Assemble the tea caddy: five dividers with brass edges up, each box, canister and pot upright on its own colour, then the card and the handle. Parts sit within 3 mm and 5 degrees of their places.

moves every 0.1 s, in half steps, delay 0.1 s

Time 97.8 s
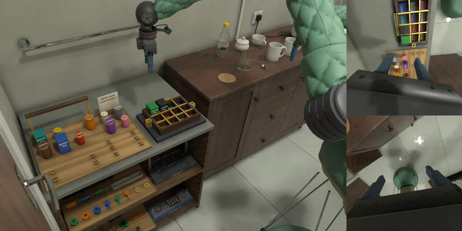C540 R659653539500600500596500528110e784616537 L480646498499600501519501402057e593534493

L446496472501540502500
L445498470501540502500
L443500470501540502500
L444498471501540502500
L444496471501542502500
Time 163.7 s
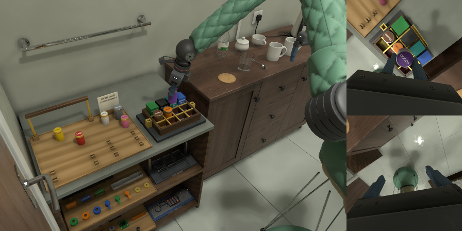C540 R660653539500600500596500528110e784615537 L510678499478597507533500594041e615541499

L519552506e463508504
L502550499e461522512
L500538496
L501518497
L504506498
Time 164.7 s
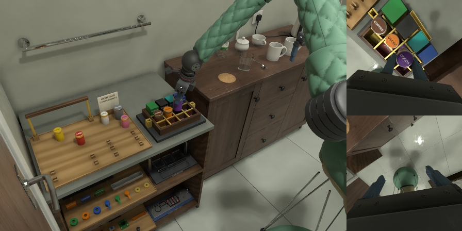C540 R660653539500600500596500528110e784615537 L515690501479597507533500594041e611543500

hold
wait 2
L498498496
L495500496
hold
L496500497
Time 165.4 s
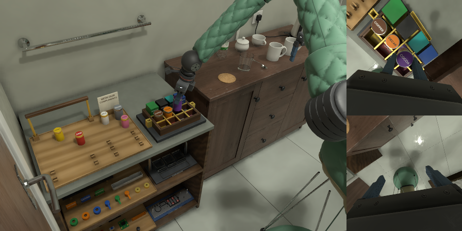C540 R660653539500600500596500528110e784615537 L514691500479597507533500594041e610543500

hold
hold
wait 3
L500506496
L500512496
L500516496
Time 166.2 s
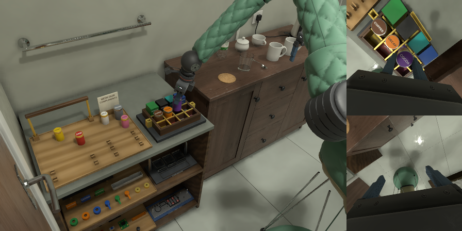C540 R660653539500600500596500528110e784615537 L514691500479597507533500594041e610543500

L498518496
L498524496
L498528496
L498532496
L500530496e482530512
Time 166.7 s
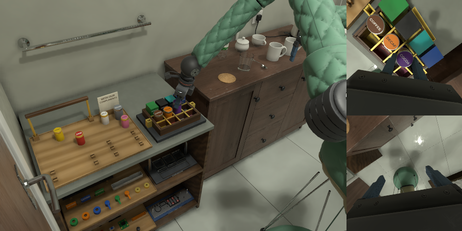C540 R660653539500600500596500528110e784615537 L514698500479597507533500594041e607549503

L501522497
L499512498
L499506498
hold
hold
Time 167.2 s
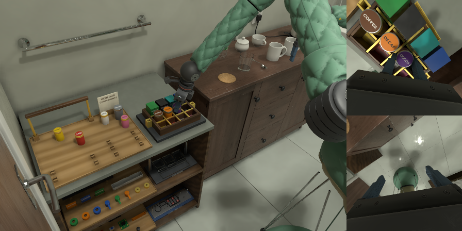C540 R660653539500600500596500528110e784615537 L514702500479597507533500594041e605551503

hold
hold
L499498498
hold
hold
hold
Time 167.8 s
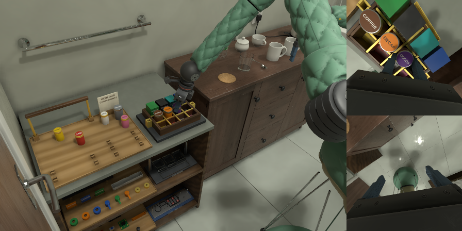C540 R660653539500600500596500528110e784615537 L514702500479597507533500594041e605551503

L500500496500500500510
L500500496500500500505
hold
hold
hold
hold
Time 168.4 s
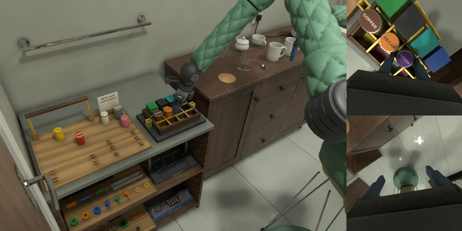C540 R660653539500600500596500528110e784615537 L514702500479597507533500594049e605551503

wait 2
L498486496
L498472496
L498446496
L491428496e514464483
L463422495e496466484
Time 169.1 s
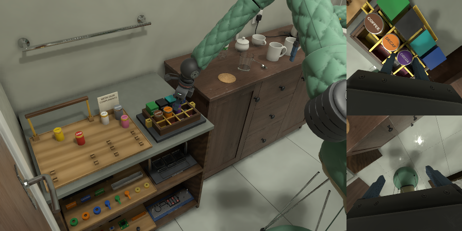C540 R660653539500600500596500528110e784615537 L514697500479597507533500594046e607547502

L433436491502500499508e473488492
L408456490e450510500
L394474494500500500500e434524504
L387488493e421532506
L388494490e422546511
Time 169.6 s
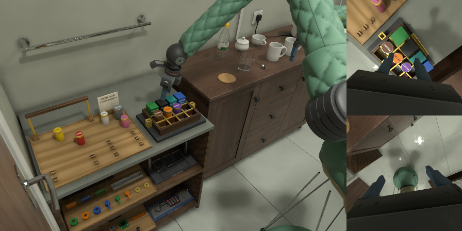C540 R660653539500600500596500528110e784615537 L497683500479598508533500594054e598541498

L390496489e440574523
L391498491e442578522
L391502493e426570510
L391506491e415556498
L392520490e413562495
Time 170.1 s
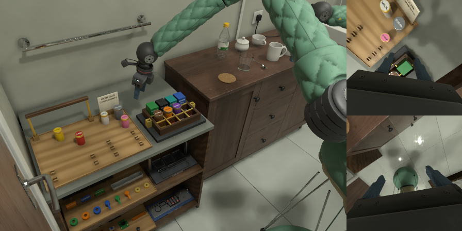C540 R660653539500600500596500528110e784615536 L465683499479598507533500594054e575555500

L399534491e415570494
L428548493e433570498
L457552496e453564501
L483542498e475550504
L499526498e488540507
